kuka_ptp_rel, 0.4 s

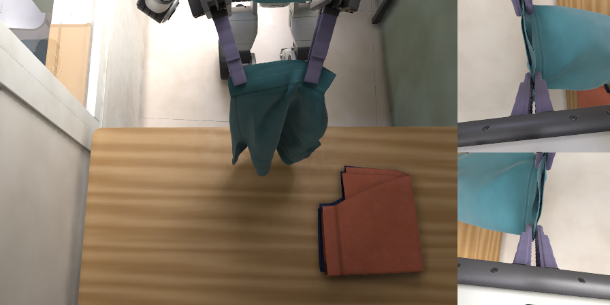R joints 100 26 -29 83 -128 101 -62, 609 -202 522, 86 25 -45, 47 -3 88, 8. L joints 134 4 -89 61 -96 68 -36, 615 -70 523, 85 -27 -46, -47 2 -88, 5. Torso joints 251. Base. Camera 923 -240 1193, -25 2 -97, 6 100 0

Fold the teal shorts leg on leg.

R: GRIP(8.0)
L: GRIP(4.1)
